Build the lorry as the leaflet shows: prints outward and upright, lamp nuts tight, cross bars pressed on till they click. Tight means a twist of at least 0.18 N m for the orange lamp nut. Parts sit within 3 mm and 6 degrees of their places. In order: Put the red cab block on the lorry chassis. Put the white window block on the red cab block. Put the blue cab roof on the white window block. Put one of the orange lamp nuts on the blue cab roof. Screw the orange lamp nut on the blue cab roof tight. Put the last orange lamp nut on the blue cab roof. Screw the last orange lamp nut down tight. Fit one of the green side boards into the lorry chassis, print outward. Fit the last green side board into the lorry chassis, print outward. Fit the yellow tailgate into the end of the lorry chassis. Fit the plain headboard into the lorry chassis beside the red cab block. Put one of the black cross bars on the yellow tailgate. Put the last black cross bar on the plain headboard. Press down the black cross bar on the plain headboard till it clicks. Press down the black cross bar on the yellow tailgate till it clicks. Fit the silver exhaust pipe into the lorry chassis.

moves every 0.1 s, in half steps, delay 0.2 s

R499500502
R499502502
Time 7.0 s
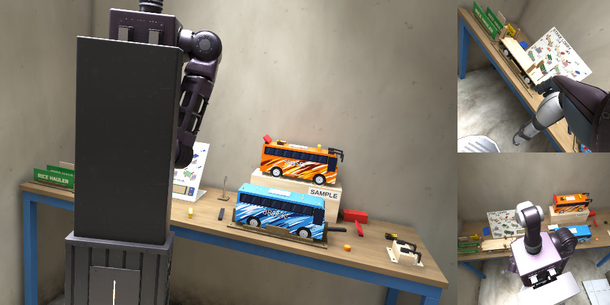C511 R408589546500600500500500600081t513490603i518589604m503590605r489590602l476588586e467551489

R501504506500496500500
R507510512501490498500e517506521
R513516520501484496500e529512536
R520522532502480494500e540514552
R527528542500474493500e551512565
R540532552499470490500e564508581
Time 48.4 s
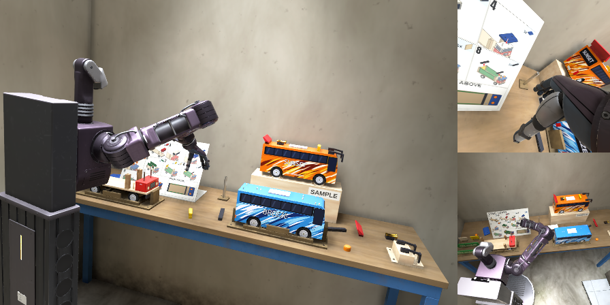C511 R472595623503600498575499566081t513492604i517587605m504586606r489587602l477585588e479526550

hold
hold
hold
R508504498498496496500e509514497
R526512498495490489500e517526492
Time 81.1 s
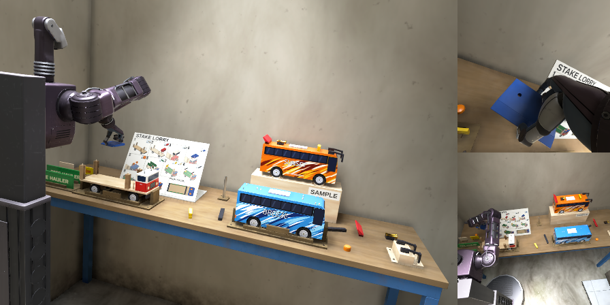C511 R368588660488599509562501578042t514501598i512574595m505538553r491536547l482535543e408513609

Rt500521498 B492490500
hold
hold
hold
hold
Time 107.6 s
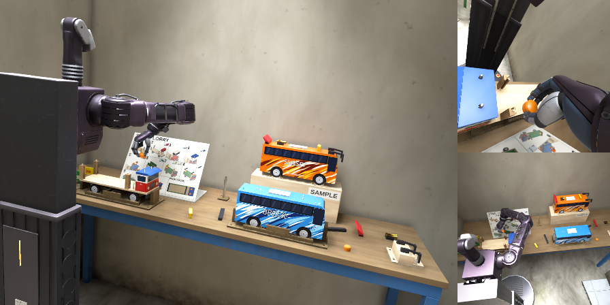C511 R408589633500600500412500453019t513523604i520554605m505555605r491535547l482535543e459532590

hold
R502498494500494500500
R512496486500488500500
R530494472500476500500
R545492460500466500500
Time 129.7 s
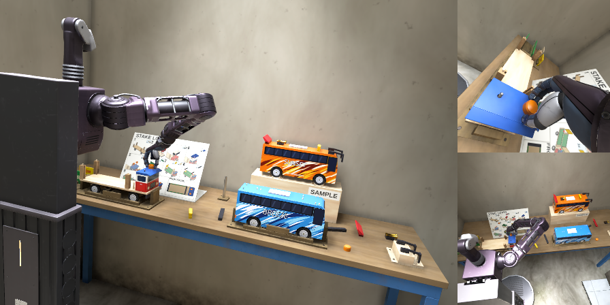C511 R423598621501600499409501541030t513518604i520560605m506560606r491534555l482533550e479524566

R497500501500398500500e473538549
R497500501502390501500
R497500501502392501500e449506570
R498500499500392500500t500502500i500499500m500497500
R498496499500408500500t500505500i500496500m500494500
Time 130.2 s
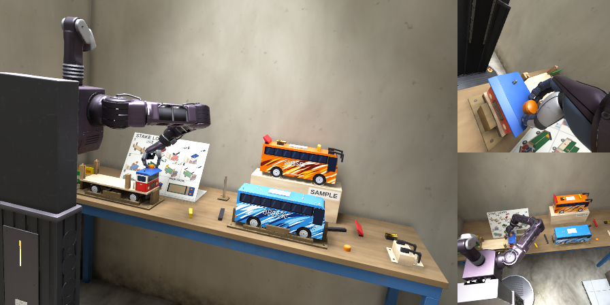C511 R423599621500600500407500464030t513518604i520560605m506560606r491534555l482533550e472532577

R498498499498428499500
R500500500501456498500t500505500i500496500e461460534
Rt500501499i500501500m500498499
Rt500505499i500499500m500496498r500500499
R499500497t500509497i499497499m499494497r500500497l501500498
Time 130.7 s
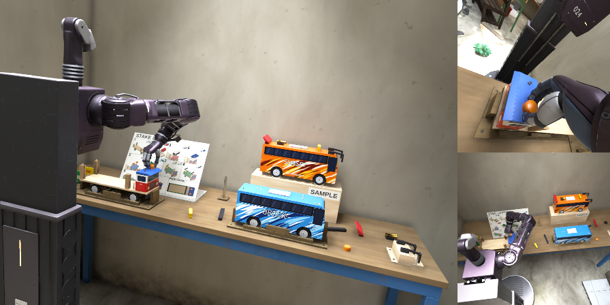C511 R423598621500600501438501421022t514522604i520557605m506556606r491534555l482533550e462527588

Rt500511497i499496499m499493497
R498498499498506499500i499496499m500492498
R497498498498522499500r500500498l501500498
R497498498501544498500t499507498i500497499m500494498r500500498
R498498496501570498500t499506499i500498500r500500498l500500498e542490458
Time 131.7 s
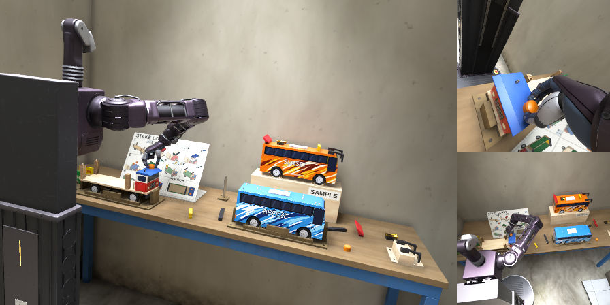C511 R423598621501600499400501497020t512523604i520555605m505556605r492534549l482533544e474527574

R498500499501588498500r500501499l500501499e526482457
R498500499503580499500i499497499r500501499
R498500499503570499500
R497498498500558500500e489454502
R495498497499550502500e505502489
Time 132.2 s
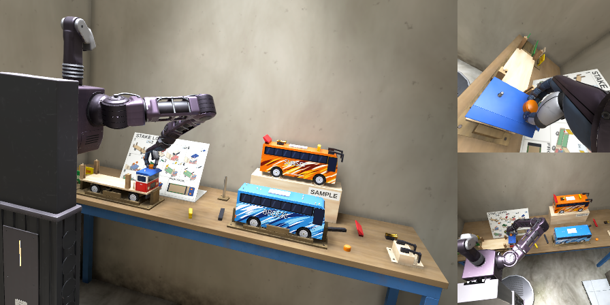C511 R423599621501600500419501559019t513524604i520555605m505556605r492535547l482535543e478518567

R497500498499548502500e522548474
R498500499500558500500r500501499e528570468
R498500499499576497500
R500498500501594498500
R500498500501602498500t502509498
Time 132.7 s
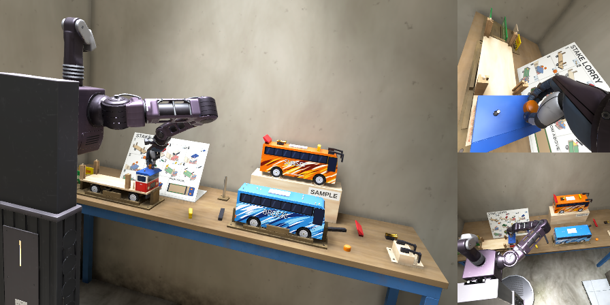C511 R423599621500600499456501590019t512524604i520555605m505556605r492536547l482535543e481527562

R500498500501600498500e473528549
R497498501501600498500e456498574
R496500499500600500500
R496500499498600499500t499508498m500493498e399392610
R498498499498600499500t500509498m500492498e377372603
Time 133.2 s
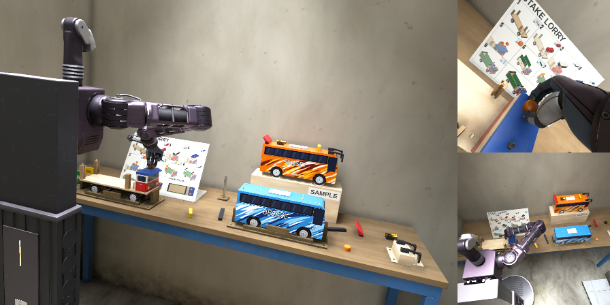C511 R422599621499600499547501588019t513524604i520555605m505556605r492536547l482535543e473531576

R503498499501602496500e374396582
R501498498499602497500e396442556
R501498498498600499500t501510497e409460540
R499498497500590500500t500506499i500499500m499496499e426472528
R499498497500572500500t500501500i500501500m499500500e443480518
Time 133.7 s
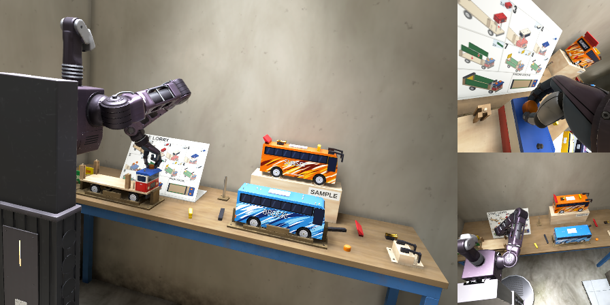C511 R423599621499600500596501530020t513523604i520555604m506555605r492536547l482535543e446510595

R498498499500550500500t500499500i500502500m500503500e462486511
R498498499500526500500t500497500i500504500m501504500
R498498499500498500500
R498500499500470500500i500501500
R498500496500442500500i500501500m500502500r500500501l500500501
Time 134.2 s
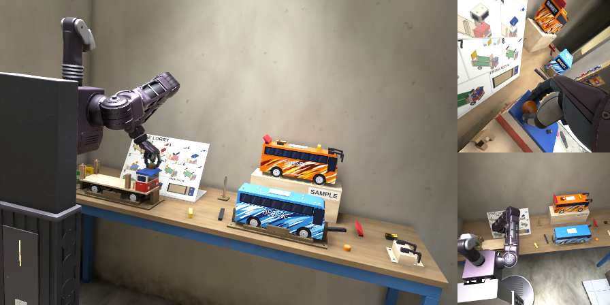C511 R423598622499600500600501493026t512520604i520558605m506559606r492536547l482535543e438506598

R498498496500416500500t500499500r500497503l500499503
R497498498500400500500r500498505
R497500498500394500500i500501501m499501500e570504467
R497500498499392502500r500500503l501499503e604526451
R497500498499392502500i500501500e625548434
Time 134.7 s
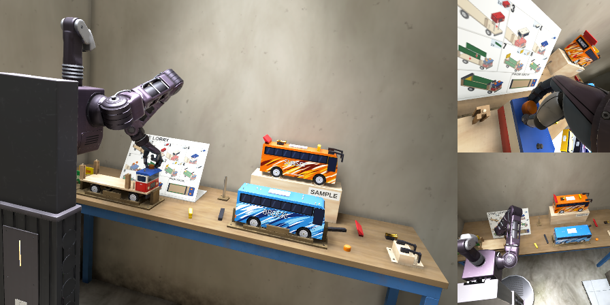C511 R423598621500600499580500560029t512518604i520559605m506561606r492534551l482534546e445503593

R498500499502392501500r500500502e629558417
R498500499502394501500l500500501e620562404
R498498499502394501500r500500502l500500502e602558400
R498498499502394501500e572544413
R500498500502404501500r500500502e542522439
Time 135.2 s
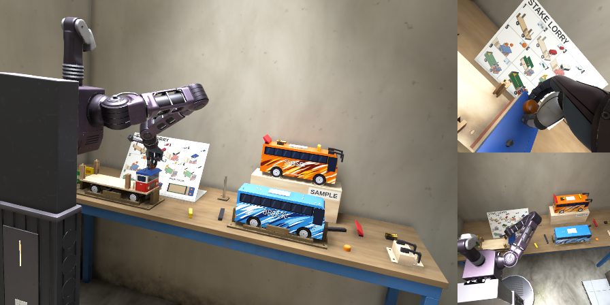C511 R422599621500600498499502600030t512518604i520560605m505561606r492534554l482533549e473516573

R499498502501428503500e517502471
R498498503501450503500
R499500502499462502500
R498500499500462500500e477454521
R498500499500464500500e478464519
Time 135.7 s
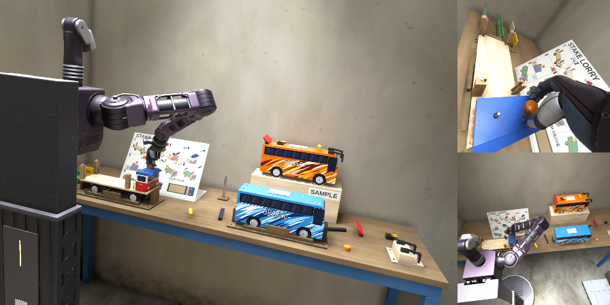C511 R423599621500600499440501580030t512518604i520560605m505561606r492534556l482533550e477515567

R500500500500464500500e488484511
R499498502501466498500
R497498501500466500500
R497500498500466500500
R498500496500464500500e526566479
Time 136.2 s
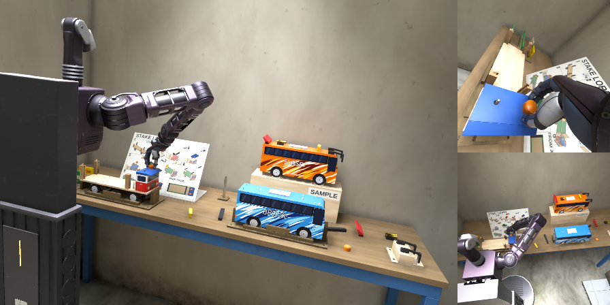C511 R423598621500600499419501559030t512518604i520560605m505561606r492534556l482533550e476514569

R497498498500464500500
R498498499500456500500
R498500499500430500500
R498500499500404500500
R497500501499394502500e464532555
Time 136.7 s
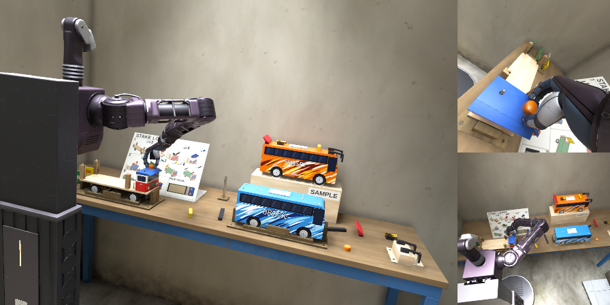C511 R423598621501600499403501526030t512518604i520560605m505561606r492534556l482533550e479527567

R497498501499392502500e452514566
R497498501500390500500e443498572
R498500499500398500500t500505500i500496500m500494499
R499500497500418500500
R499500497501444498500
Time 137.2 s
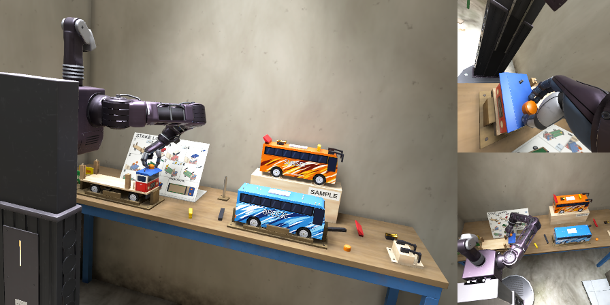C511 R423598621500600499425499433026t512520604i520559605m505558605r492534556l482533550e467532583

R499498497501472498500t500499500i500496500m500497500e472466525
Rt500504499i499500500m500499500
R498498499t500509498i500498500m500497499r500500498l500500498
Rt500513497i499497499m500496498
Ri500497499r500500497l501500498
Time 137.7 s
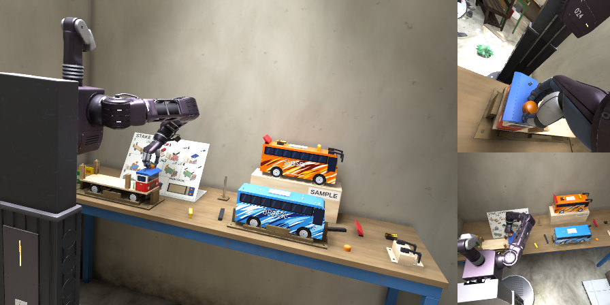C511 R423598621501600500439500421021t513522604i520556605m505556605r492534555l482533549e461527588

R497498498500516500500t500512497i499496499m500493498l501500498
R497498498500534500500t500509498i500497499m500494498r500500498
R498498496500560500500t500507498r500500498l500500498e535494468
R498500496501582498500r500500498l500500498
R498498496501596498500t502508498r500500498e558502438
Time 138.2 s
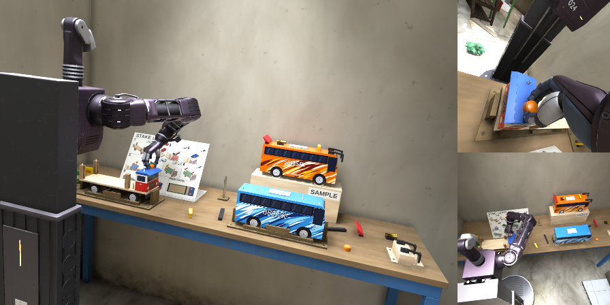C511 R423599621501600499423500437020t512523604i520555605m505556605r492534552l483533547e465527585

R498498499500600500500t502510498r500500498l500500498
R498498499500598500500t502512497r500500498l500501498
R497498498500598500500t502512497i499497500m500493498
R497500498501592498500r500501498e531482449
R498500499501584498500i499496499l500501499
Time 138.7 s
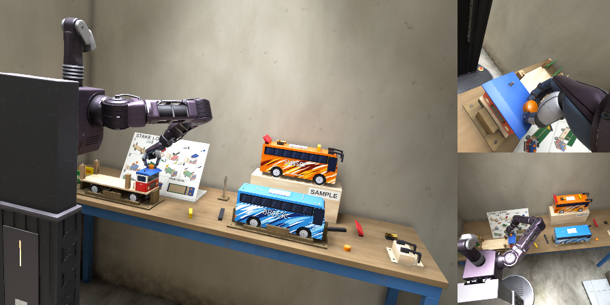C511 R423599621501600499403501524019t512524604i520555605m506556605r492534549l482534544e477525570

R498500499500574500500
R498500499500562500500e483436508
R497500498500550500500m499492497r499501499l500501500e492466502
R495500497500544500500
R497500498500544500500e526556472
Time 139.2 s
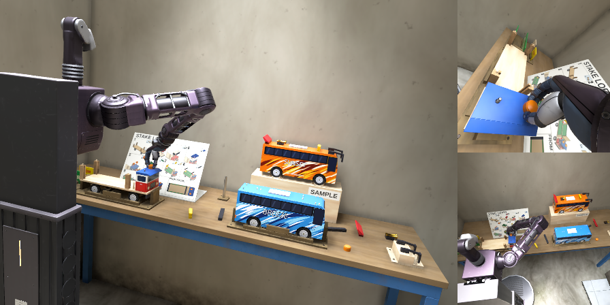C511 R423599621500600499427501568019t512524604i520555605m506556605r492535547l482535543e477515567

R499500497498560499500
R501500498498582499500
R500498500501596498500
R500498500501602498500t503510497r500501500
R500498500501602498500e464526558
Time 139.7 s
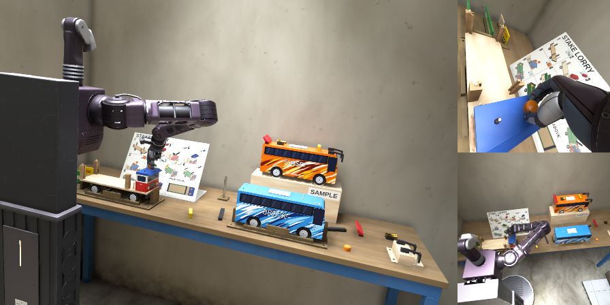C511 R423598621499600499484501599019t512524604i520555605m505556605r491535547l482535543e481529563

R497500501501600498500e451498578
R496500499498600499500
R497500498498602499500e387386613
R501498498498600496500e369376601
R504496498499602494500e373408577
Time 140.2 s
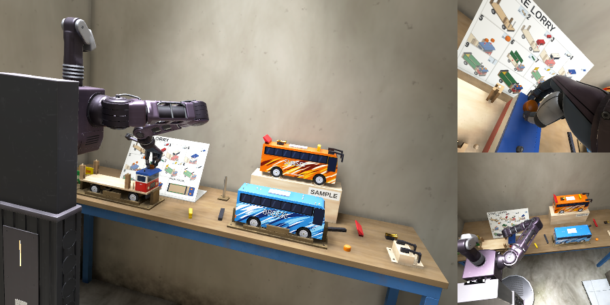C511 R422599621498600500565501576019t514524604i520555605m505556605r491536547l482535543e466523583

R501498498499602497500e398450553
R501498498499600497500t500509498m500493498e410466539
R499498497498586499500t500504499i500499500m500497499e430478526
R499498497500566500500t501500500i500501500m500501500e450480515
R498498496500542500500t502498500i500504500m500503500
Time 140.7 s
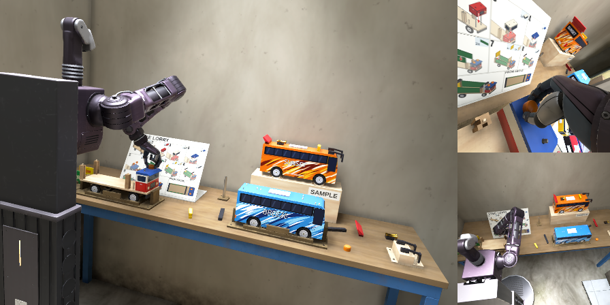C511 R423599622500600500600500506020t511523604i520555605m506556605r491536547l482535543e441508597

Rt502498500i500504500m500503500e482496505
R498498499500490500500
R498498499500464500500i500501500
R498498499500434500500
R498498499500412500500
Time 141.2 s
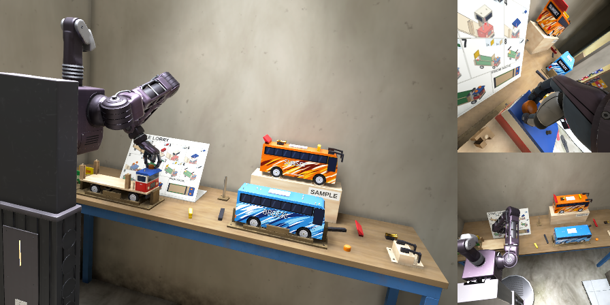C511 R423598621500600500600500509026t513520604i520559605m506560605r491536547l482535543e438505597

R498500496500398500500e545488475
R498500496498394499500e578510465
R498500496499394502500e608532449
R497500498499394502500t500499500m500501500r500500502l500500502e627552431
R498500499502394501500i500501500r500500503l500498504e627562413
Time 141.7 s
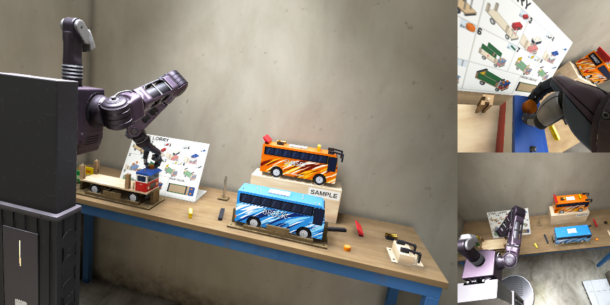C511 R422598621500600499556501583027t513520604i520559605m506560605r491536547l482535543e452506590

R498498499502396501500t499498500r500499503l500499503e614564403
R498498499502410501500r500498505l501498504e586552413
R499498502502428501500r500499503l500500502e555536435
R498498503502456501500r500500503
Ri500501500r500500502l500500501
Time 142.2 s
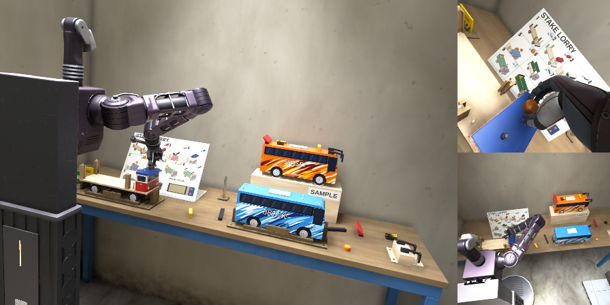C511 R423598621500600500483500599029t513518604i520560605m506561605r492534553l482534548e476518570

hold
R498500499
Rr500500501l500500501
hold
Rr500499501
hold
